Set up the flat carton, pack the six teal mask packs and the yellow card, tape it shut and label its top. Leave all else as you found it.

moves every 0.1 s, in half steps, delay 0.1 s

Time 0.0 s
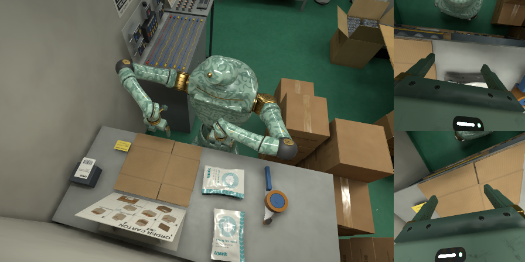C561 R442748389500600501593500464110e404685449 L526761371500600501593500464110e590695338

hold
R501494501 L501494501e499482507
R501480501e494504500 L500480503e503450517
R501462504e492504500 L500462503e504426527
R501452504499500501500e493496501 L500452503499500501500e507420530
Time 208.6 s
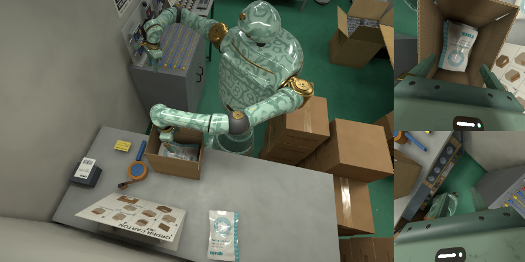C561 R435700463480597484439500579050e470667537 L471712357516599497479500402104e535656347

L564482409509548497500
L569498404510552499500
L567512406509552497500
L564522409509552497500
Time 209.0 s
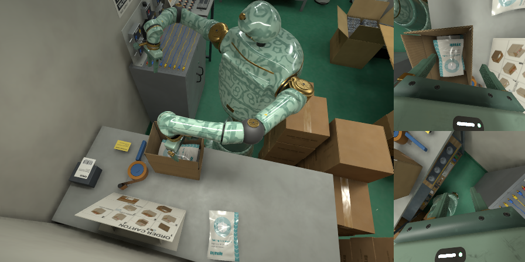C561 R436700463480597484438500579050e470667537 L483708341516599497451505413104e545653334

L563534413509552497500
L560542413507550499500
L557550413501548501500
L554554413497548503500
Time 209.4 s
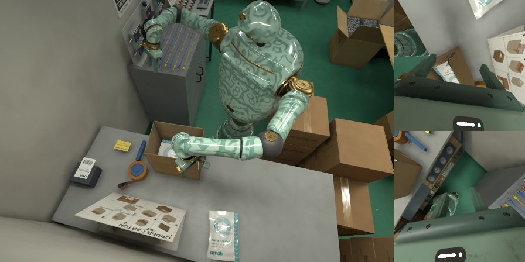C561 R436700463480597484439500579050e470667537 L497716320516599497420511441104e562656321

L552558416496548504500
L549560418493548504500
L547564417493546504500
L546566418491546503500
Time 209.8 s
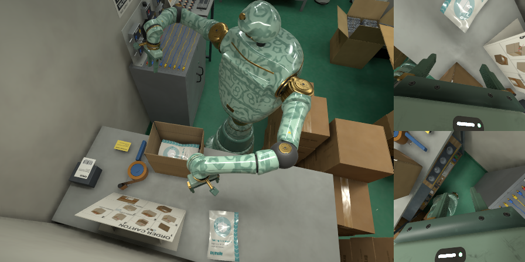C561 R436700463480597484439500579050e470667537 L507727304512599490405508468104e571660316

L543566418491546503500
L542566417490544501500
L540568418489534503500
L540570418489522506500
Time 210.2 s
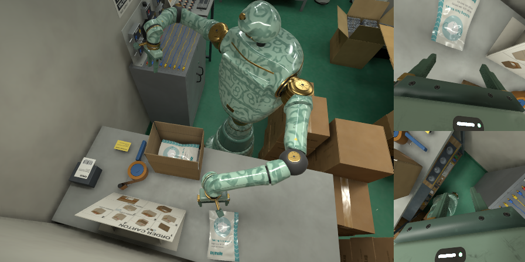C561 R436700463480597484439500579050e470667537 L517743285506598481400506504104e582669312

L539570417490510507500
L536568417489504508500
L536568417487500510500
L535564424487500510500
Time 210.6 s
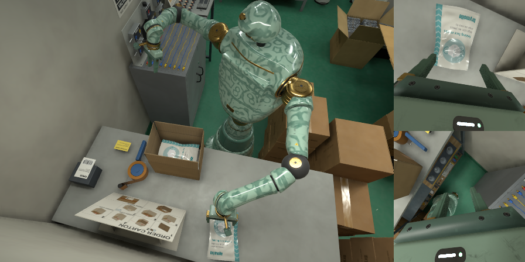C561 R436700463480597484439500579050e470667537 L526758268500597474401503512104e586678312

L522540451
L507514482
hold
hold
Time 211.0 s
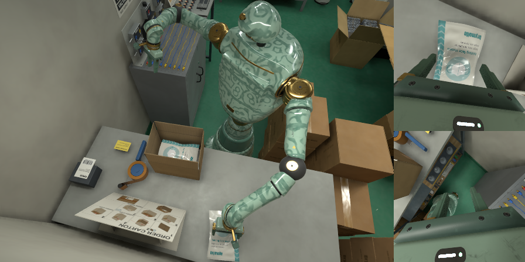C561 R436700463480597484439500579050e470667537 L530765259496595470401500513104e586682313

hold
hold
L497532500499496501500
L493564499499494501500
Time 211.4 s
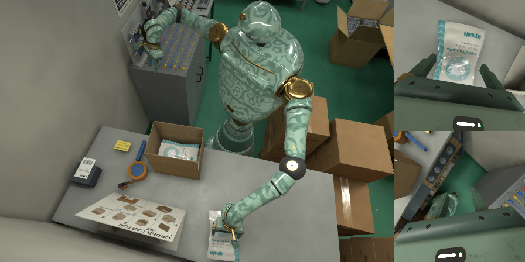C561 R436700463480597484439500579050e470667537 L529766259496595470401500512104e586682313

L492574500500494500500
L492562500500494500500
L494548500
L499534501
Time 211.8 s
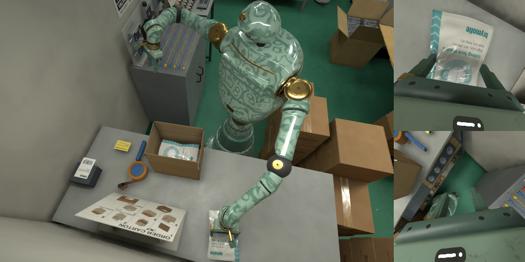C561 R436700463480597484439500579050e470667537 L528780259498595470400500508104e578691318

L500524500
L503518500
L500514500
L500510500
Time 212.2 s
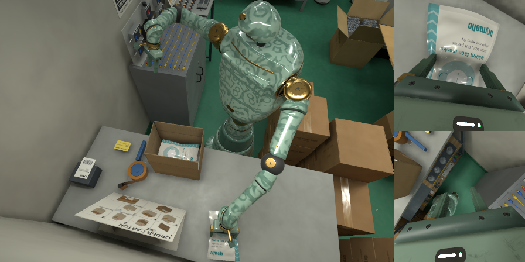C561 R436700463480597484439500579050e470667537 L528784259498595469400500508104e573696321

hold
hold
hold
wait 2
L500506500
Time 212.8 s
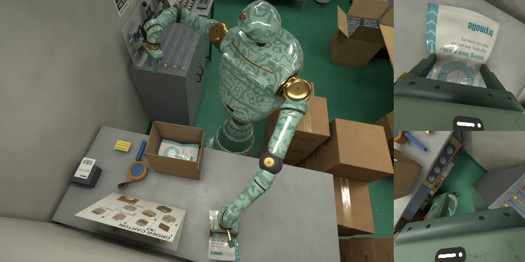C561 R436700463480597484439500579050e470667537 L528785259498595469400501508104e572697322

L501508501501498501490
L500508503501498501490
L501506501501500501490
L499506501501500501490
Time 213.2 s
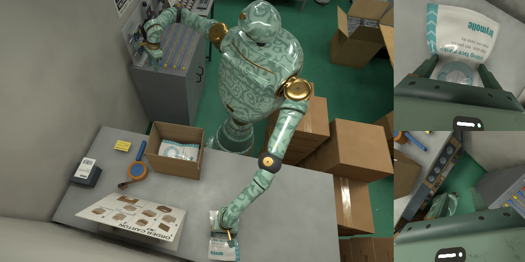C561 R436700463480597484439500579050e470667537 L528785259498595469400501507094e571697323

L499506501500500503490
L499506501500500503490
L499506501500500503490
L497506503501502501490
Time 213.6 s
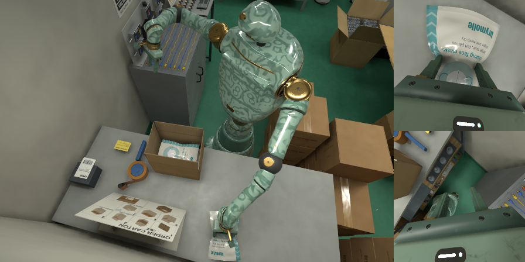C561 R436700463480597484439500579050e470667537 L528785259499595468400501507070e571697323

L497508503501502501490
L497508503503500503490
L499508501503500503490
L500508503501500501490
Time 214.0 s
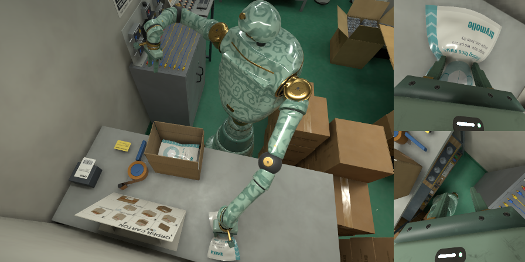C561 R436700463480597484439500579050e470667537 L528785259498595469400501508055e571697323

L500508503501500501490
L500506503501500501490
L499508501501500501490
L499508501501500501490
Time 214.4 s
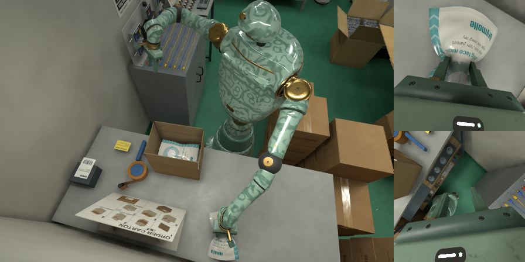C561 R436700463480597484439500579050e470667537 L528785259498595469400501508040e571697323

L500506503501500501490
L500506503500500500490
L501508501500500500490
L501508501501500501490
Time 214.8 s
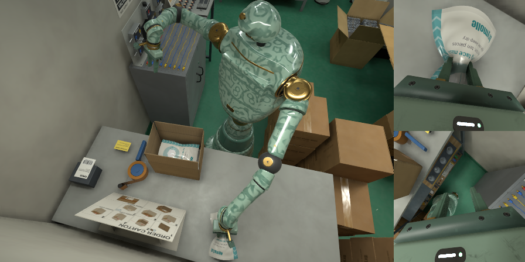C561 R436700463480597484439500579050e470667537 L528785259498595469400501507026e571697323

L501506501501500501490
L501506501500500500490
L501508501500500500490
L501508501501500501490
